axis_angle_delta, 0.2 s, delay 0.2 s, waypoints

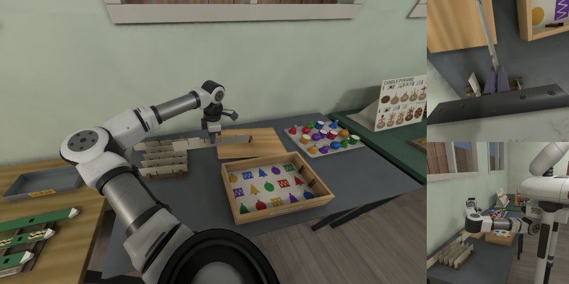R 712 46 142, -1 1 -100, -97 -24 0, 2. Base. Camera 252 6 581, 71 5 -70, 8 -100 0

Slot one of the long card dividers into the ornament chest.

position: -2.0 -5.1 0.0; rotation: 0.05 0.23 -0.97 2.3; gripper: 0.0
base: 0.0 0.0 0.0
